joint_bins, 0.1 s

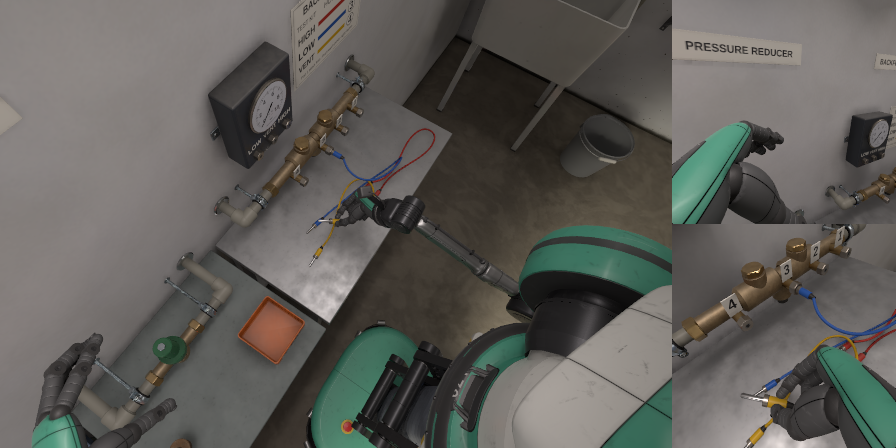R joints -14 12 3 121 6 -67 79, 433 -250 123, 40 52 -76, 51 -81 -29, 0, tips 15 36 124, 16 58 125, 7 45 62, -10 43 56, -22 42 51. L joints 15 54 13 121 89 -59 26, 458 224 488, 21 -73 -65, -91 9 -40, 96, tips 15 12 123, 21 -106 124, 4 -106 125, -13 -107 122, -28 -104 102. Torso joints 407. Base. Camera 273 119 990, 17 -37 -91, -83 -55 7

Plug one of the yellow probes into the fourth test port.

133 129 124 127 119 119 145 0 128 128 128 128 128 128 128 128 128 128 128 128 128 128 128 128 128 128 128 128 128 128 255 128 128 128 128 128 128 128 128 128 128 128 128 128 128 128 128 128 128 128
